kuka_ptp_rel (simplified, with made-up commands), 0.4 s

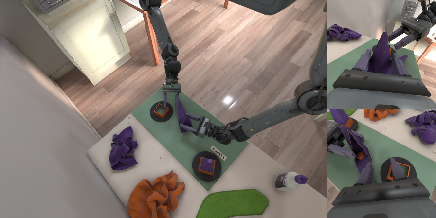R joints 19 43 -84 98 18 -22 -145, 393 -84 91, 62 48 -63, 68 -73 11, 50. L joints 20 27 -72 58 -5 47 -157, 406 32 80, 30 -95 -11, -95 -31 0, 58. Torso joints 674. Base. Camera 677 277 892, -26 -41 -87, -71 70 -11

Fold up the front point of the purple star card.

R: PTP_REL {A1 -6.64, A2 -1.87, A3 4.91, A4 1.07, A5 12.91, A6 -10.39, A7 7.19}
R: GRIP(91.9)
L: PTP_REL {A1 0.05, A2 -0.05, A3 -0.04, A4 -0.03, A5 0.00, A6 -0.04, A7 0.01}
L: GRIP(57.9)
